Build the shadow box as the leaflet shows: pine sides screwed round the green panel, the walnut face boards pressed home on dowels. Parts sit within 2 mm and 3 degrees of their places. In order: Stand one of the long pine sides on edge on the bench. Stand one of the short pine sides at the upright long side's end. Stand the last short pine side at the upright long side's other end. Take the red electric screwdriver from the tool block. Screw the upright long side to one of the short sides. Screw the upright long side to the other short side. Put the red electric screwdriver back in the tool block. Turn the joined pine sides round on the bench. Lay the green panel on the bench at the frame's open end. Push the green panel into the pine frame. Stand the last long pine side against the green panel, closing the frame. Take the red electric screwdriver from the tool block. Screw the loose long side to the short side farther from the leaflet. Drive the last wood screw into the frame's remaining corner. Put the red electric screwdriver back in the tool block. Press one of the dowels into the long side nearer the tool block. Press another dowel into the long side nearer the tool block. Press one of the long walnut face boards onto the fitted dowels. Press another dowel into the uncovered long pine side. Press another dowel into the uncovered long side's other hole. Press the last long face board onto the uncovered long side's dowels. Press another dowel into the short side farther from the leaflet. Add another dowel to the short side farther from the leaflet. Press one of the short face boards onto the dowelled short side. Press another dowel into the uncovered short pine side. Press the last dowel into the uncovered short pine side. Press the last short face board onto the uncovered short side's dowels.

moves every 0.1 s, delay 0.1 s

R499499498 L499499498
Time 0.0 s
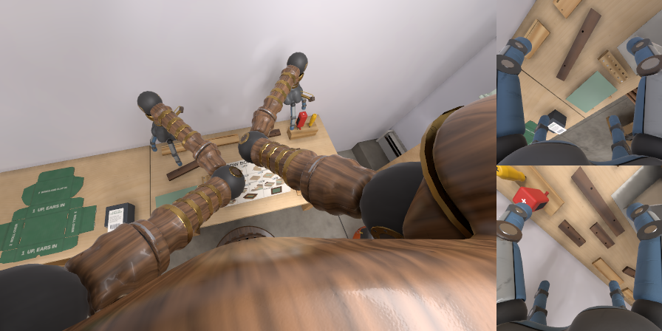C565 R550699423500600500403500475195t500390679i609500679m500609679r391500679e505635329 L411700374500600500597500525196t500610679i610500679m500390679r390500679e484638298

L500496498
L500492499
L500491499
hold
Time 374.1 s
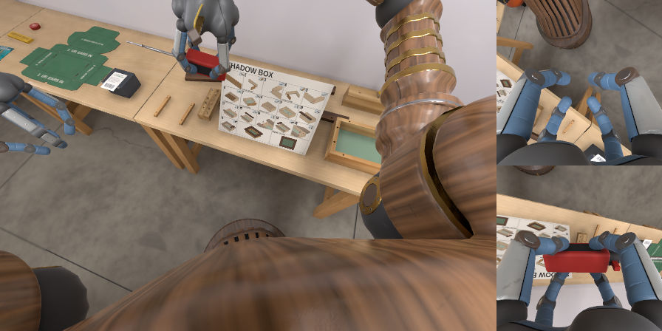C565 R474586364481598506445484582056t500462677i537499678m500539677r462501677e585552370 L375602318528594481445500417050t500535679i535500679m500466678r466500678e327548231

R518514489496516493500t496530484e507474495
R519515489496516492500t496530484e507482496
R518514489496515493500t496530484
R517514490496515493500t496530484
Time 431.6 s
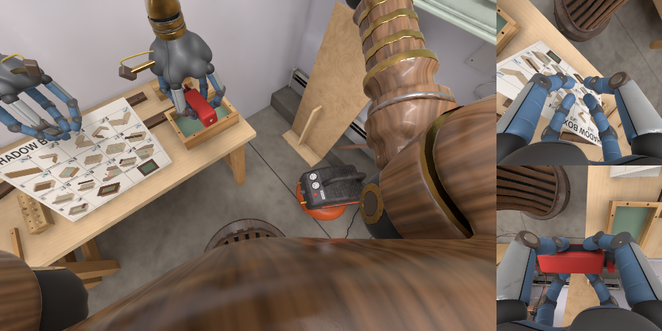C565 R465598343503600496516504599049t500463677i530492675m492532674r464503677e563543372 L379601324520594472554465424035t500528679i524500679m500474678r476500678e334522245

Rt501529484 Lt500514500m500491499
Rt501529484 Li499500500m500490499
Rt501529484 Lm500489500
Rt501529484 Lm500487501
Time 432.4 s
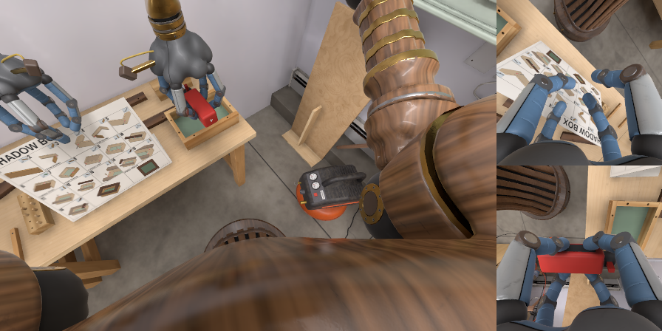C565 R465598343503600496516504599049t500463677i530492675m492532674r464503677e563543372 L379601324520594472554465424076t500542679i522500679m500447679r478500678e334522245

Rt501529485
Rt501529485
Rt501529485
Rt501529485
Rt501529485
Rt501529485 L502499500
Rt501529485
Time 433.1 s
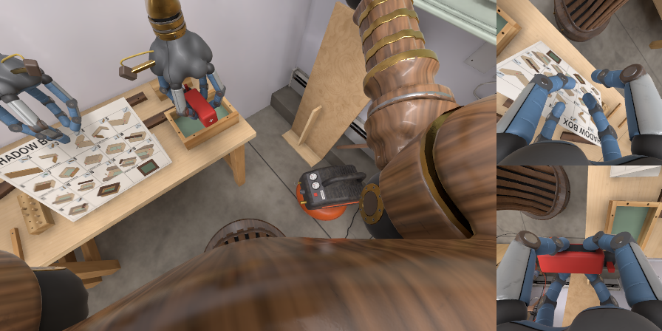C565 R465598343503600496516504599049t500463677i530492675m492532674r464503677e563543372 L379601324520594472554465424077t500542679i522500679m500446679r478500678e334522245

Rt501529485
Rt501529485
Rt501529485
R502499499t501529485m507463476 L502498500
R501506495t501530485 L507498510
R501515491t502530485 L513499523
R501524489t502530484 L519500535
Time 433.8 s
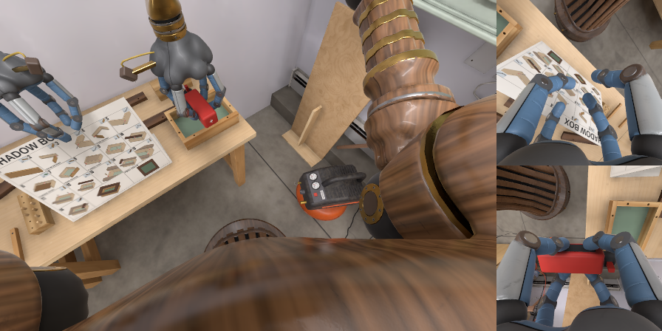C565 R465600342503600496516503599049t500463677i530492675m492532674r464503677e562545373 L381601328520594472555465424077t500542679i522500679m500446679r478500678e335523251

R501530486t502530484 L522499544e511504550
R501532484500501501500t502530484r544489471 L524499547e514504552
R501531483t502530484 L525499546e516506551
R501531483t502530484 L524499545501501500500e518509550
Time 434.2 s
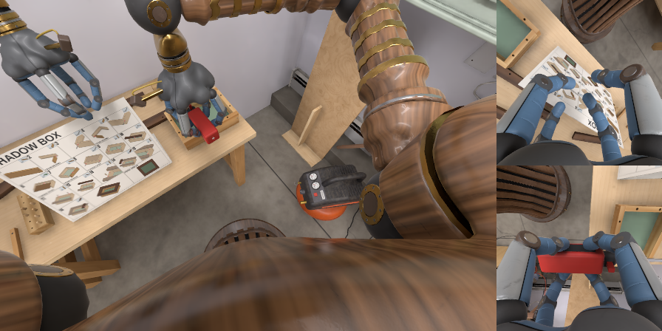C565 R465612336503600496516503599049t500463677i530492675m492532674r464503677e561551373 L389601344520594471554465424077t500542679i522500679m500446679r478500678e339524267

R500531483t502530484 L523499545e521508549
R500531484t502530484 L524500546
R501531484t502530484 L524502547
R501532484500501500500t502530484e493518500 L523509545
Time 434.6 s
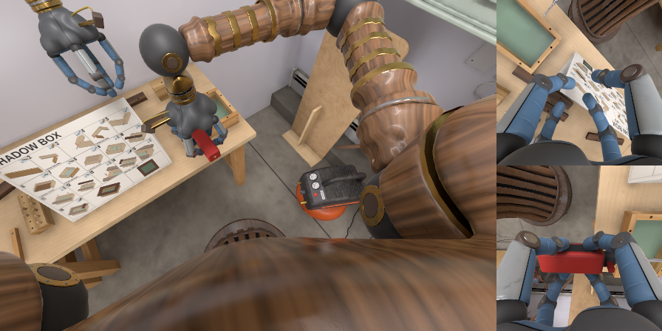C565 R465627330503600496517503599049t500463677i530492675m492532674r464503677e558559374 L399601365520593471553464423077t500542679i522500679m500446679r478500678e348527288

R501532484t502530484e493516500 L522516543
R500531483t502530484 L519527537502500501500e525521537
R500531483500500501500t502530484 L515537529e521523531
R500531484t502530484 L510544518e513528522
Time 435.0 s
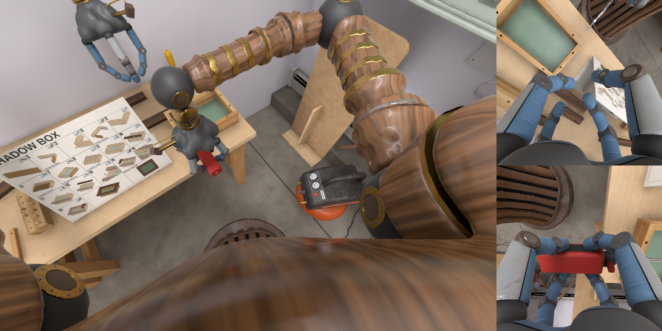C565 R464644321503600496518503598049t500463677i530492675m492532674r464503677e552569373 L409611386520594471553465423077t500542679i522500679m500446679r478500678e362537308

R501531485t502530484 L506550509e507532515
R500529487t502530484i461509474 L502552502e503531510
R499529490t502530484 L500552499e502530508
R499527494500501500500t502530484 L500550499e502530506
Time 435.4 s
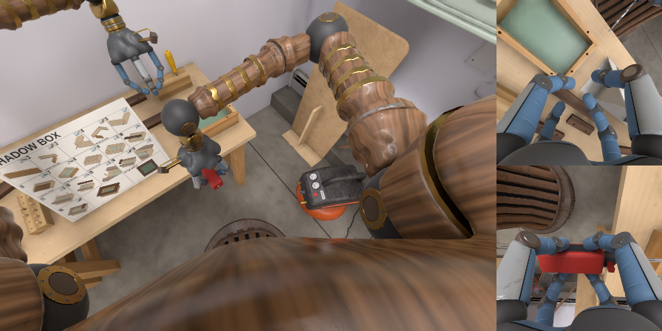C565 R464658316503600496518503598049t500463677i530492675m492532674r464503677e549577372 L411633390520594471554465423077t500542679i522500679m500446679r478500678e363549313

R499526497t502530484 L501548499e504529507
R499524500t502530484 L502545499
R499522501t502530484 L502542499
R498517502t502530484 L501534499
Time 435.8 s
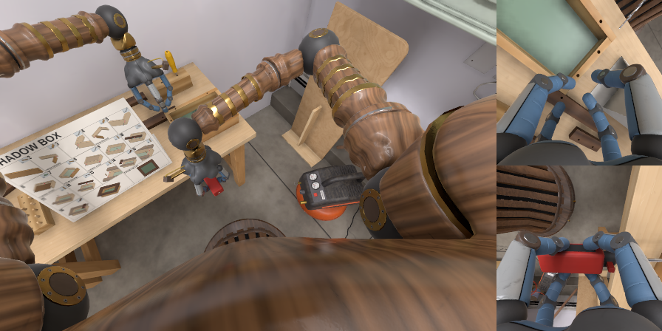C565 R463670315503600496519503598049t500463677i530492675m492532674r464503677e548583371 L411652390520594471554465423077t500542679i522500679m500446679r478500678e364559314

R499512501t502530484 L500525499e506515505
R500506501t502530484 L501513498e505507504
Rt502530484
Rt502530484
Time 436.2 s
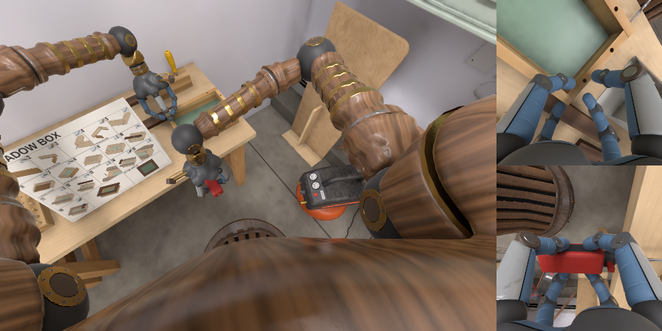C565 R462676316503600496519503598049t500463677i530492675m492532674r464503677e548587370 L411664390520594472554465423077t500542679i522500679m500446679r478500678e365565315

Rt502530484 L501499499
Rt502530484
Rt502530484
Rt502530484
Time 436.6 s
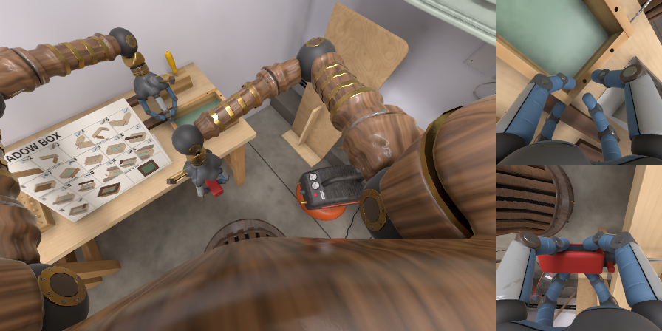C565 R462676316503600496518503598049t500463677i530492675m492532674r464503677e548587370 L411665390520594472554466423077t500542679i522500679m500446679r478500678e365566315

R500498500t502530484
Rt502530484
Rt502530484
Rt502530484
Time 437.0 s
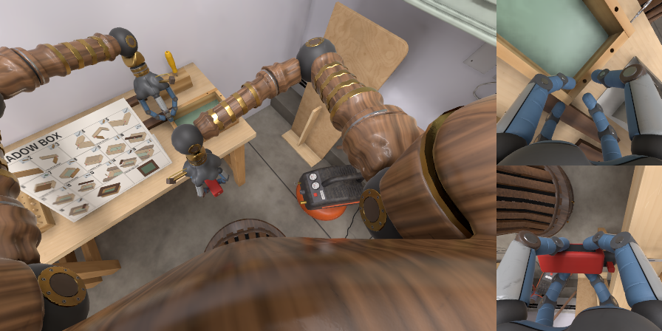C565 R462676316503600496518503598049t500463677i530492675m492532674r464503677e548587370 L411665390520594472554466423077t500542679i522500679m500446679r478500678e365566315

Rt502530484
Rt502530484 L501500499
Rt502530484 L501503499
Rt502530484 L501507498
Rt502530484 L501509498
Rt502530484 L501509498
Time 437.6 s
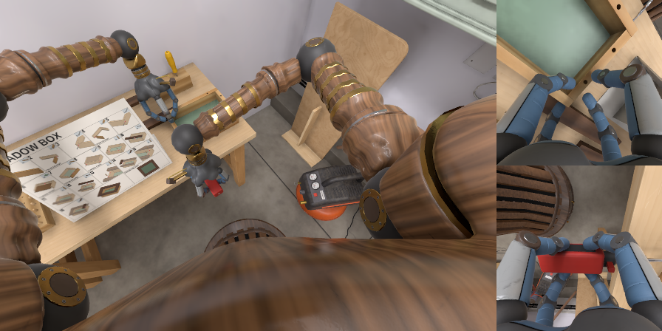C565 R462676316503600496518503598049t500463677i530492675m492532674r464503677e548587370 L410668390520594472554466423077t500542679i522500679m500446679r478500678e365568315

Rt502530484 L502509498
Rt502530484 L502508498
Rt502530484 L502508498t500500501
Rt502530484 L502511496
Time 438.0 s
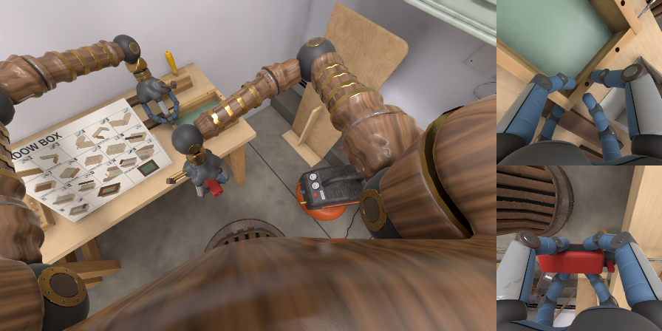C565 R461676317503600496518503598049t500463677i530492675m492532674r464503677e548587371 L410670390520594471553465423077t500542678i522500679m500446679r478500678e365570316

R501499500t502530484 L502514495t500500502
Rt502530484 L501517495t500500503
Rt502530484 L501518494t500501504
Rt502530484 L501519494t500502504
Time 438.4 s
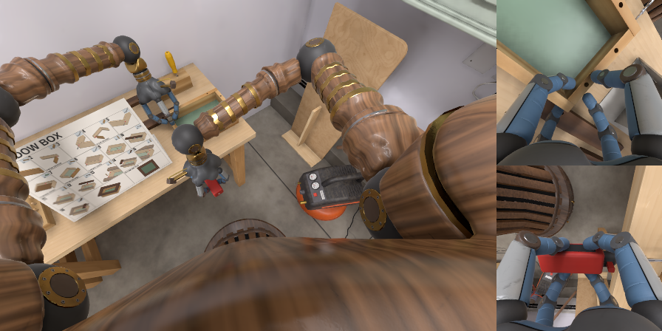C565 R461676317503600496518503598049t500463677i530492675m492532674r464503677e547587371 L410670390522592469553462424076t500540678i522500679m500445679r478500678e366572316

Rt502530484 L501520494t500504504m500500499
Rt502530484 Lt500505504
Rt502530484 Lt500506504m501501499
Rt502530484m507464477 Lt500507504
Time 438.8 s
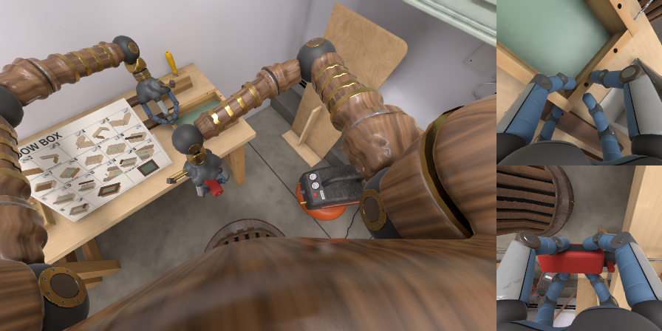C565 R461677317503600496518503598049t500463677i530492675m492532674r464503677e547587371 L410670390523592468553460425077t500541679i522500679m500445678r478500678e366572317

Rt502530484 Lt500508503i491500499m500501500r509500499
Rt502530484 Lt500508503
Rt502530484 L502519493t500508503i491500499m499500501r509500499
Rt502530484 Li491500499r508500499
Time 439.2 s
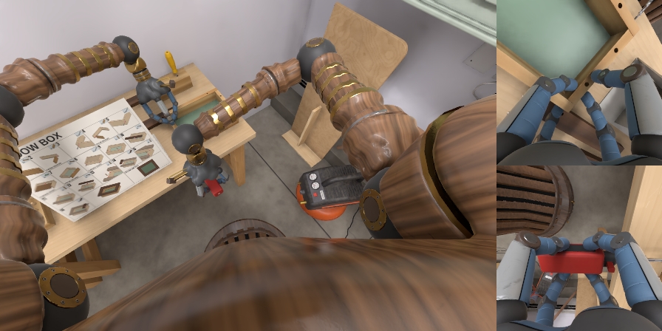C565 R461676317503600496519503598049t500463677i530492675m492532674r464503677e548587371 L410670390524592468553460425077t500542678i518500679m500446678r484500679e366572317

Rt502530484 Lr509500499
Rt502530484 Lt500506504i491500499
Rt502530484 Li488500496r511499497
Rt502530484 Lt500505505i484500493r514499494
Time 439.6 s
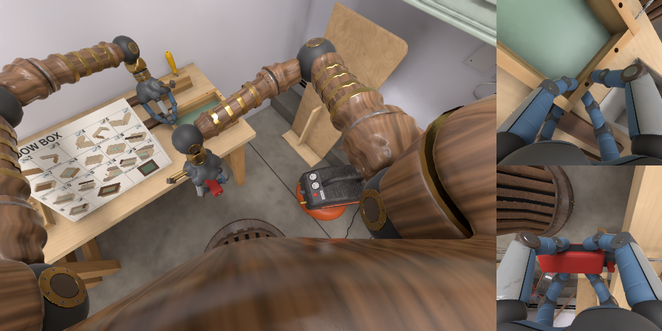C565 R461676317503600496518503598049t500463677i530492675m492532674r464503677e548587371 L410670390523592469553461424078t500542678i517500683m500445679r484500682e366572317

Rt502530484 Li483501491r516500491
Rt502530484
Rt502530484
Rt502530484
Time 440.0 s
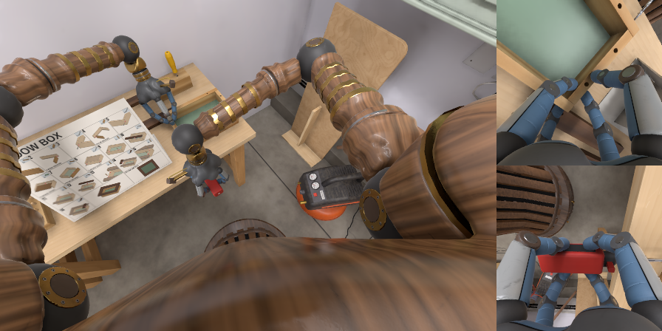C565 R461676317503600496518503598049t500463677i530492675m492532674r464503677e548587371 L410670390524592468553460425077t500541679i517499683m500445679r485499682e366572317

Rt502530484
R500499500t502530484
R499499501t502530484
R498499502t502530484
R497498504t502530484
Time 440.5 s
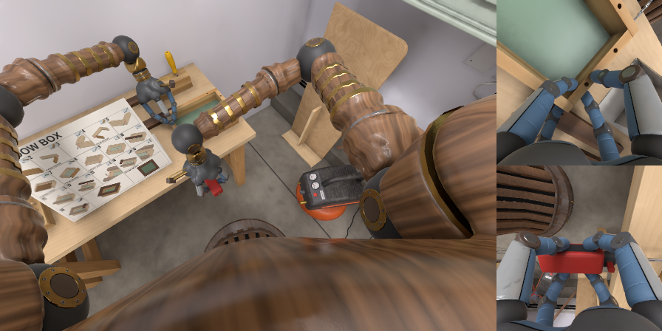C565 R461676317503600496518503598049t500463677i530492675m492532674r464503677e547587371 L410670390524592468553460425077t500541679i517499683m500445679r485499682e366572317

R497498504t502530484
R497499504t502530484
R497499504t502530484
R496499505t502530484
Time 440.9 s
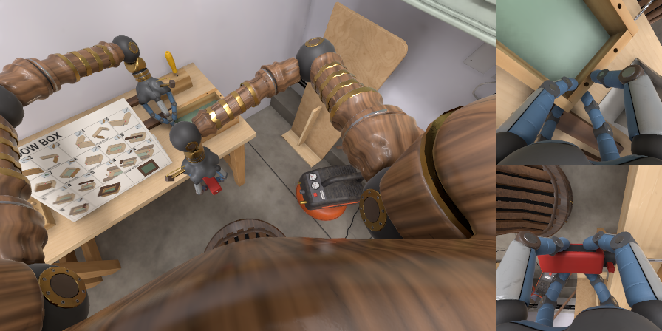C565 R459676319503600496518503598049t500463677i530492675m492532674r464503677e547587371 L410670390524592468553460425077t500541679i517499683m500445679r485499682e366572317

R496499506t502530484
R496498507t502530484
R496498507t502530484
R496499505t502530484
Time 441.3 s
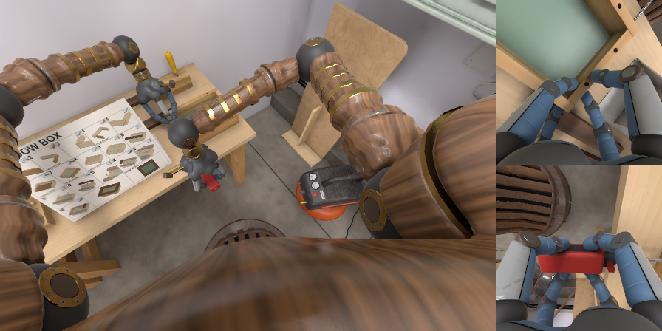C565 R457676322503600496518503598049t500463677i530492675m492532674r464503677e547587371 L410670390524592468553460425077t500541679i517500683m500445679r485500682e366572317

R497499503t502530484
R499499502501500501500t502530483
Rt502531483
Rt502531483
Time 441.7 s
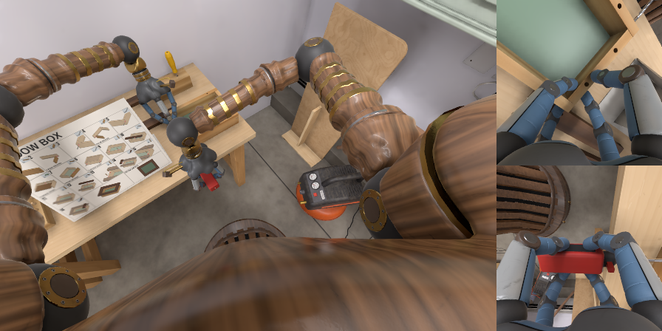C565 R457676323502600496518503598049t500463677i530492675m492532674r463503677e546587371 L410670390524592468553460425077t500541679i517500683m500445679r485500682e366572317

Rt502531483
Rt502531483
Rt502531483
Rt502531483
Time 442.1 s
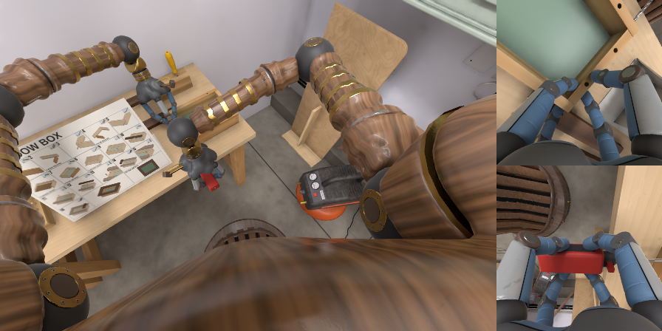C565 R457676323503600496518503598049t500463677i530492675m492532674r463503677e546587371 L410670390524592468553460425077t500541679i517500683m500445679r485500682e366572317

Rt502531483
Rt502531483
Rt502531483
Rt502531483
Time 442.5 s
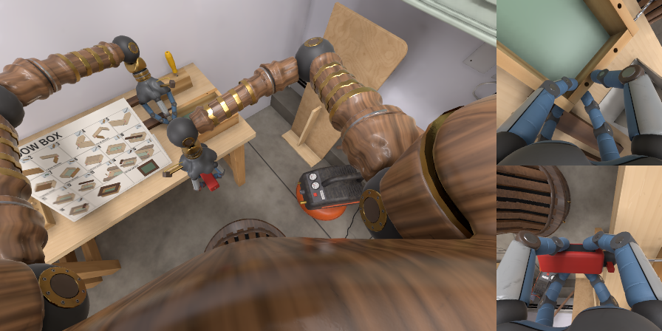C565 R457676323503600496518503598049t500463677i530492675m492532674r463503677e546587371 L410670390524592468553460425077t500541679i517500683m500445679r484500682e366572317

Rt502531483
Rt502531483
Rt502531483
Rt502531483
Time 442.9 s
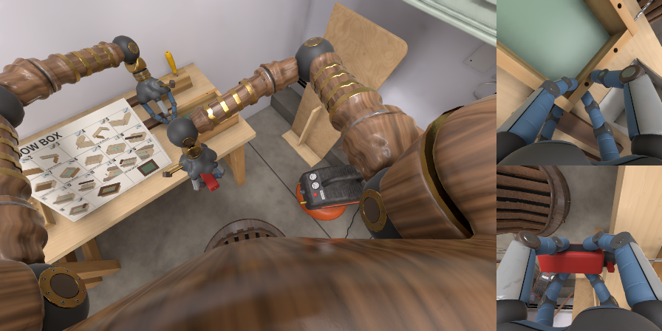C565 R457676323503600496518503598049t500463677i530492675m492532674r463503677e546587371 L410670390524592468553460425077t500541679i517500683m500445679r484500682e366572317

Rt502531483
Rt502531483
R498498503t502531483
R497498504t502531483
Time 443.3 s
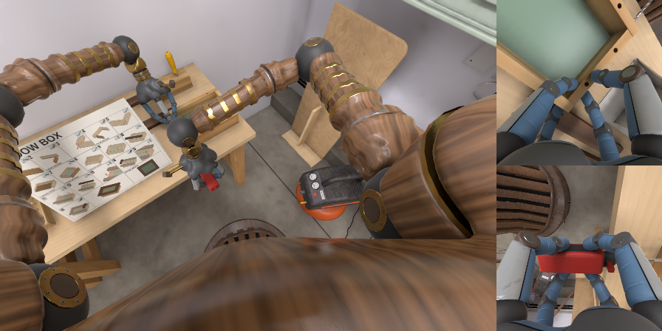C565 R457676323503600496518503598049t500463677i530492675m492532674r463503677e546587371 L410670390524592468553460425077t500541679i517500683m500445679r484500682e366572317

R496498506t502531483
R496498507t502531483
R496498507t502531483
R496499507i463508475m509464478r545498472
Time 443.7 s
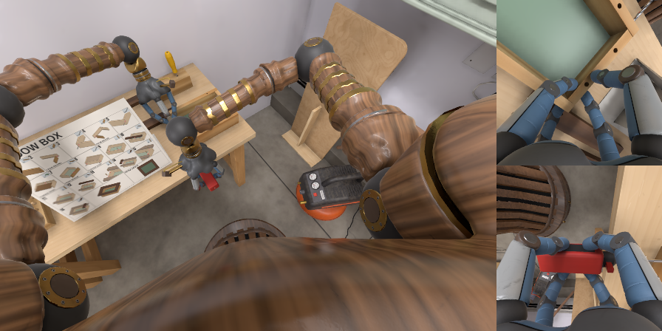C565 R457676323503600496518504598049t500462677i529492675m491531674r463502677e546587371 L410670390524592468553460425077t500541679i517499683m500445679r484499682e366573317

R496499508
R496498508
hold
R495498508
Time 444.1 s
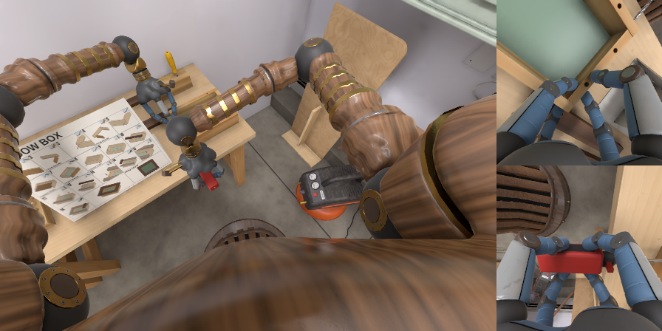C565 R456676324503600496518503598049t500463677i529492675m491531674r463503677e546587371 L410670390524592468553460425077t500541679i517499683m500445679r484499682e366573317

hold
hold
R495498508
hold
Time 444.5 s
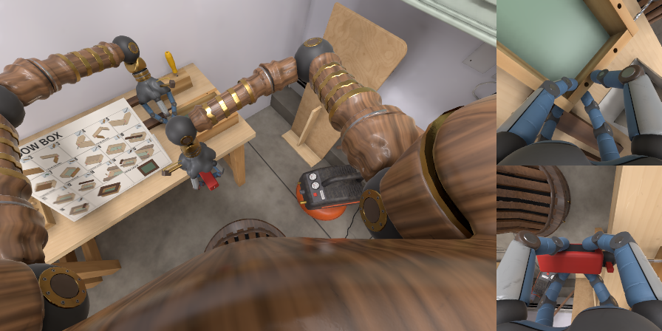C565 R456677324503600496518503598049t500462677i529491675m491531674r463503677e545587371 L410670390523592468553460425077t500541679i517499683m500445679r484499682e366573317

hold
R495498508
hold
hold
